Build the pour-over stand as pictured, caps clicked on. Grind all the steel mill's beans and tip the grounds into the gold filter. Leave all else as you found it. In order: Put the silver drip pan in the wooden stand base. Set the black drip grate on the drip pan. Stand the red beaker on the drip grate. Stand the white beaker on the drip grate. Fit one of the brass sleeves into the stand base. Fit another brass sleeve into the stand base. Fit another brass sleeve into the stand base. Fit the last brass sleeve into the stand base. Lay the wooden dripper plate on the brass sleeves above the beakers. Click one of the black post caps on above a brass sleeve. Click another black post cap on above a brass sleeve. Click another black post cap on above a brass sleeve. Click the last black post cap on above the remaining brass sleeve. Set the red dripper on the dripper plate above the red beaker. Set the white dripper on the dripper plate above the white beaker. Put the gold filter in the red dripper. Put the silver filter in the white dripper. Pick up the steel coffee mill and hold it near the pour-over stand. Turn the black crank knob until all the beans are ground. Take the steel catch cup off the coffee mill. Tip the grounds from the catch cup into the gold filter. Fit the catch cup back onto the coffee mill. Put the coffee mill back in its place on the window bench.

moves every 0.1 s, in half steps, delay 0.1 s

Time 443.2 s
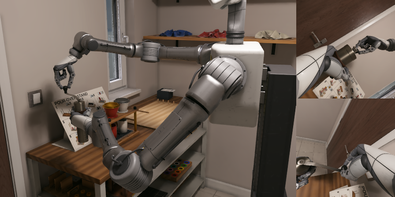C515 R406566580501600500407501463007t516535634i517568635m507548567r489546560e509533623 L424590567498484599600508503000t518458621i522455600m506465593r491469584e487600439

R579500510e546506553 Lt509456477r501486468
R536504500 Lt509458479r502486467
Lt509456477r501486468
Lt509457478r502486467
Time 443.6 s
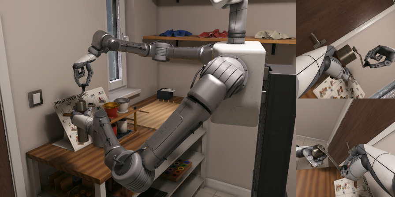C515 R422565585501600500407501463007t516536634i516569635m507548567r489546560e520534638 L424590566498484599599510504000t518458621i522455600m506465593r491469584e488601439

Lt510454474r502486468
Lt510455476r502486467
Lt509457478r501486468
Lt509459480r502486467
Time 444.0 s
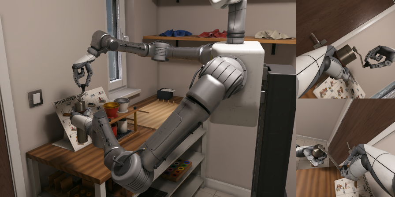C515 R422565585501600500407501463007t516536634i516568635m507548567r489546560e520534638 L424590567498484599599510504000t519457621i522455600m506465593r491469584e488601439

Lt509456477r502486468
Lt509457478r502486467
R520500502 Lt510454474r501486468
R555500502 Lt510455476r502486467
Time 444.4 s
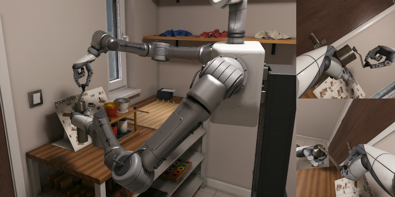C515 R422566585502600500407501463007t516536634i516568635m507548567r489546560e521534638 L424590566498484599599510504000t518458621i522455600m506465593r491469584e488601439

R595498488 Lt509457478r501486468
R633498459 Lt509459480r502486467
R644498420 Lt509456477r502486468
R623500380 Lt509457478r502487467
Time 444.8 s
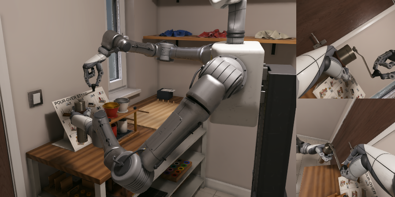C515 R443565579500600500407500463007t516536634i516569635m507548567r489546560e531536647 L424590567498484599599511504000t518458621i522455600m506465593r491469584e489601440

R584502346 Lt510454474r501486468
R539504326e411500415 Lt510455476r502487467
R493504322e394494386 Lt509457478r502486468e489492502
R448502332 Lt509459480r502487467
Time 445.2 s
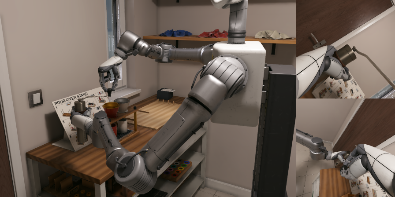C515 R457565553501600500407501463007t516534634i517567634m507548567r489546560e521537638 L424590566498483598599511504000t519457620i522455600m506465593r490469584e490602440

R410502352i502487496 Lt509456477r501486468
R376500387 Lt509457478i498498457r502486467
R350502427 Lt510454474r501486468
R336504475 Lt510455476r502486467
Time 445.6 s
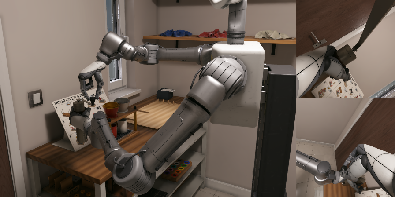C515 R435565520504600501407504463008t516533634i517566635m507548567r489546560e499533603 L423590566499482598600509503000t518458621i522455600m506465593r491469584e489602440

R336504522 Lt509457478r502486468
R345502570e483482422 Lt509459480r502486467e494494501
R365502608e490480439 Lt509456477r501486468
R398500642i502484495 Lt509457478r502486467
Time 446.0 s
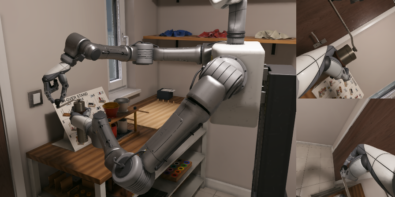C515 R402566526504600500407504463007t516535634i517568635m507548567r489546560e495528585 L424590566498482598600509503000t518458621i522455600m506465593r491469584e489602440

R439500662 Lt510454474r501486468
R481498677 Lt510455476i499498457r502486467
R526498677 Lt509457478r501486468
R572498665e554524668 Lt509459480r502486467
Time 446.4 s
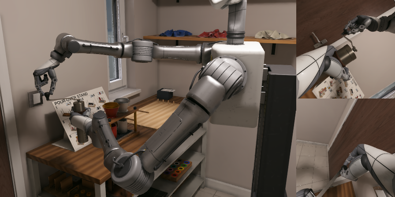C515 R390566554503600500407503463007t516535634i517567635m507548567r489546560e496528590 L423590566498482598600508503000t519457620i522455600m506465593r491469584e488601440

R611496641e578526680 Lt509456477m500491464
R644496607e602522672 Lt509457478r501486468
R665496566e612522650 Lt510454474r501486467
R675496519 Lt510455476r501486468
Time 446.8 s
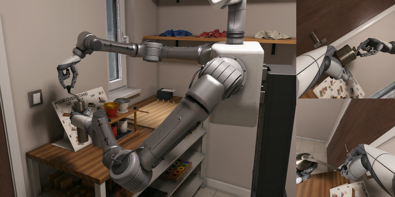C515 R413566584500600500407500463007t516535634i516568635m507548567r489546560e518534635 L424590567499484599600509503000t518458621i522455600m506465593r491469583e487600439

R673498474 Lt509457478
R657500428 Lt509459481
R633500390 Lt510454475
R601502353 Lt510455476
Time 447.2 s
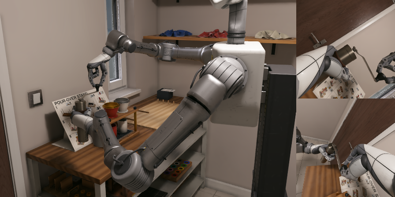C515 R447565576500600500407500464006t516536634i516569635m507548567r489546560e531536647 L424590566498484599599511504000t518458622i522455600m506465593r490469583e488601439

R558502334 Lt509456477
R513504322e397496394 Lt509458479
R470502326 Lt510455476r502486468
R424502342 Lt509458478
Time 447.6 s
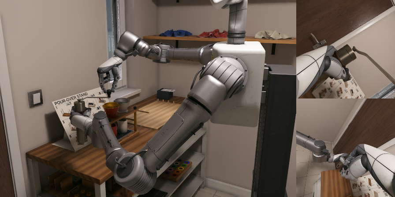C515 R455565543502600500407502463008t516533634i517566635m507548567r489546560e512535628 L423590566498482598599511504000t518458621i522455600m506465593r490469583e490603440

R389502371i502487496 Lt510454475
R358504410 Lt509456477
R340504453 Lt509457478
R333504503 Lt509458479i498498457
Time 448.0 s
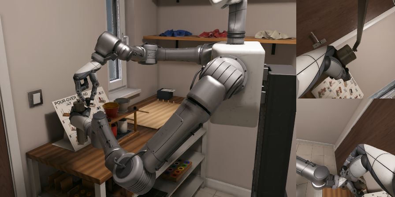C515 R435565520504600500407504463008t516533634i517566635m507548567r489546560e500533606 L423590566499482598600509503000t519457621i522455600m506465593r490470583e489602441

R339504549t503519493e480482417 Lt510455476
R360502591 Lt509458478
R385500624e493480450 Lt510454475
R423500651t503517495i503484495e498484486 Lt509456477
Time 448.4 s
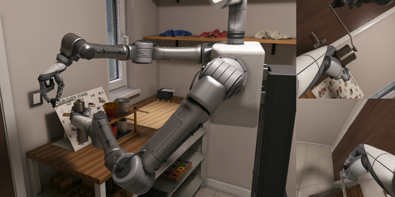C515 R398566529504600500407504463007t516535633i517568635m507548567r489546560e495528585 L424590566498482598600509503000t518457621i522455600m506465593r490470583e489602440

R460498670e503492527 Lt509457478
R505498678e518510593 Lt509458479
R547498669e540518643 Lt510455476m499491464
R591498650e565524674 Lt509458478
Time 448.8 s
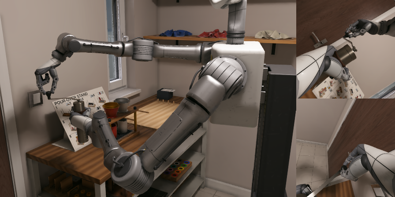C515 R391566563502600500407502463007t516534634i518567635m507548567r489546560e500528604 L423590566498483598600508503000t518458621i522455600m506465593r490470583e488601439

R622494623e585522671 Lt510454475
R651494586e602520656 Lt509456477i499498457
R669496546e607516633
R675496498e598510603 Lt510455476
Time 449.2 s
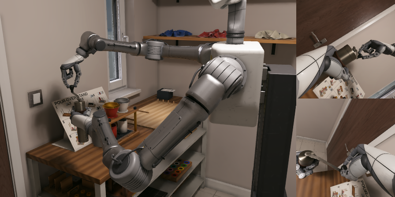C515 R417566585500600500407500463006t516536634i518568636m507548567r489546560e521532638 L424590567499485599600509503000t518458621i522455600m506465593r490470583e487600439

R668500455e575506568 Lt509456478
R648500408e534504528 Lt509458479r503485469
R622502373e489500492 Lt509456477m500491464
R582502344t503515495i502482494 Lt509458478
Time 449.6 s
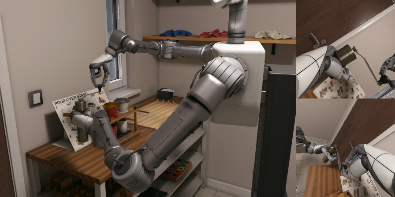C515 R449565574500600500407500464006t516536634i517569636m507548567r489546560e531533647 L424590566498484599599511504000t518458621i522455600m506465593r491470583e489601439

R543504327 Lt510455476
R495504320 Lt510454475
R451502329t504518494i502485495 Lt509458479
R408502352t504519494i501487496
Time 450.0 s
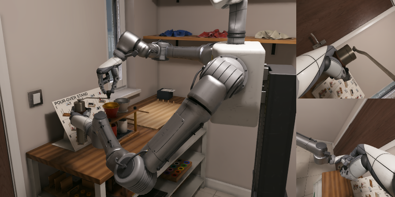C515 R454565540502600500407502463008t516533634i517565635m507548567r489546560e510533625 L423590566498482598599511504000t519457621i522455600m506465593r491470583e490603441

R377504383 Lt509456477
R350504429e445490376 Lt509457478r502485468
R334504473e459488389 Lt510454475
R333504523t504519493i502486495e474492406 Lt510455476
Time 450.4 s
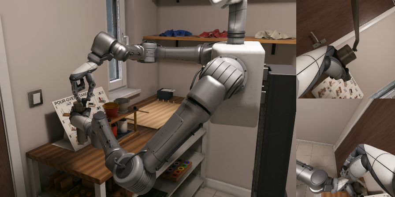C515 R427566518504600501407504463007t516534634i517566635m507548567r489546560e498529598 L424590566499481598600509503000t518458621i522455600m506465593r491470583e489602441

R345504564e482490418 Lt509457478
R370504605e486482439 Lt509458479
R397500634t504516495 Lt509456477e494492499
R440496658 Lt509457478
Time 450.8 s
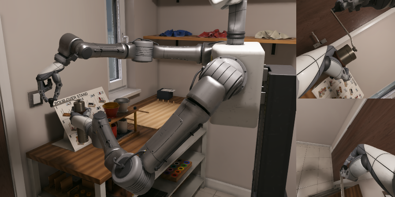C515 R398567529504600500407504463006t516536633i516568635m507548567r489546560e495527586 L424590566498482598600508503000t518458621i522455600m506465593r491470583e489602440

R480500669 Lt510454475
R524498675 Lt510455476
R564498664 Lt509457478
R606496637 Lt509458479r501485468
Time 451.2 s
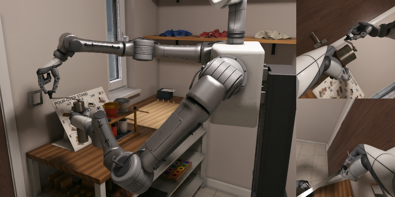C515 R393566567502600500407502463007t516535634i517567635m507548567r489546560e501529608 L423590566498483599600508503000t518457621i522455600m506465593r491470583e488600439

R632494605 Lt509456477
R629494561 Lt509457478
R609496525 Lt510454475
R564500503 Lt509456477
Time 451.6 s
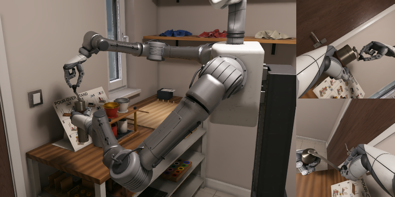C515 R417565585500600500407500463006t516536633i516568635m507548567r489546560e519533636 L425590567499485599600509503000t518458621i522455600m506465593r491470583e487600439

R527502497 Lt510454475i498497457
Lt509456477
R502502498 Lt510455476
hold
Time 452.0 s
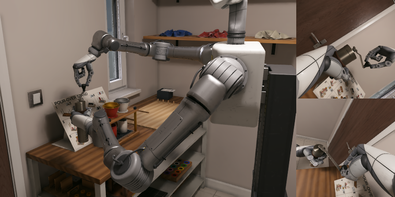C515 R422566585501600500407501463006t516536633i516569635m507548567r489546560e521534638 L424590567498485599599510503000t518458621i522455600m506465593r491470583e487600439

Lt509457478
hold
Lt509456477
hold
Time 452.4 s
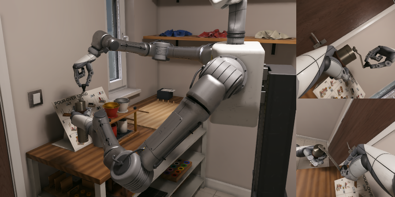C515 R423565585501600500407501463006t516536633i516569635m507548567r489546560e521534638 L424590567498485599599510504000t518458621i522455600m506465593r491470583e488600439

Lt509458480
R531500499e512498512 Lt510454475i499498457
R569498498e535498535
R612496475e549500545 Lt510455476
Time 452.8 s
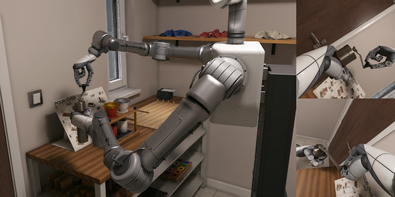C515 R426566585501600500407501463006t516536633i516569635m507548567r489546560e525533642 L424590567498484599599510504000t518458621i522455600m506465593r491470583e488600439

R642496444e549502543 Lt509457479e503506507
R635498400 Lt509458478
R610502363 Lt509457478
R564502335t502514495i503481494 Lt510453474
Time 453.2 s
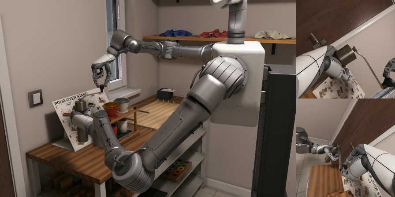C515 R449565575500600500407500464006t516537633i516569635m507548567r489546560e532533648 L425590567498484599599511504000t518458621i522455600m506465593r491470583e488601439

R522504319 Lt509458479
R475502321
R434502334t503518494i502486495 Lt509456477
R396502364e412488356
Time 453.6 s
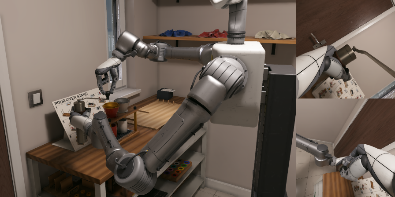C515 R454565541502600500407502463008t516532634i517565635m507548567r489546560e514534630 L423590566498482598599511504000t518458621i522455600m506465593r491470583e490603440

R366502399i502489496 Lt510455476
R343504446
R329506490 Lt509458478m500491464
R335504540 Lt509457478
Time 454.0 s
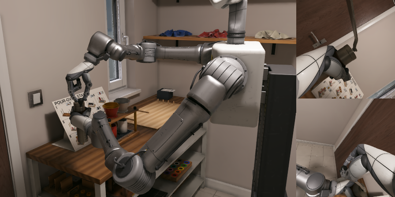C515 R428565519504600500407504463007t516534633i517567635m507548567r489546560e499531601 L424590566499482598600509503000t518458621i522455600m506465593r491470583e489602441

R347502583t503517495i502484495 Lt509456478
R379502621 Lt509456477r502485469
R413500647 Lt509458480
R458500667e502492523 Lt510454475
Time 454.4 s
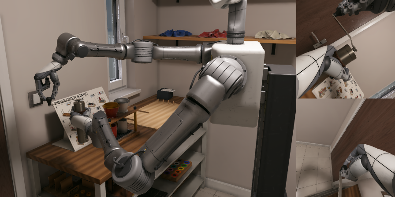C515 R393566536504600500407503463006t516536633i517568635m507548567r489546560e495527584 L424590566498482598600509504000t518458621i522455600m506465593r491470583e489602440

R500498675e519502587 Lt510455476
R546496666e538514643 Lt509456477
R583496651 Lt510454475e499502504
R620496625 Lt509457478
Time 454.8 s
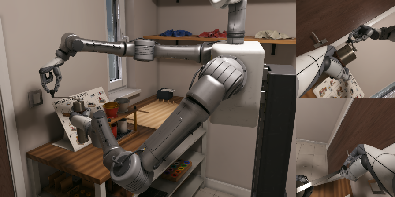C515 R393566566502600500407502463007t516535634i517567635m507548567r489546560e499528603 L423590566498483599600508503000t518458621i522455600m506465593r491470583e488600440

R648494591 Lt510454475
R666494548 L505494493t509458478
R676496505e601506607
R670498457 Lt509456477
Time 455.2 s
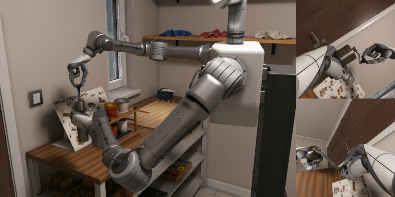C515 R420565586500600500407500463006t516536633i517568635m507548567r489546560e520533637 L424590567499485599600509503000t518458621i522455600m506465593r491470583e487599439

R655500414 Lt509455477
R622502375 Lt510455476
R586502345
R543502325 Lt509458478
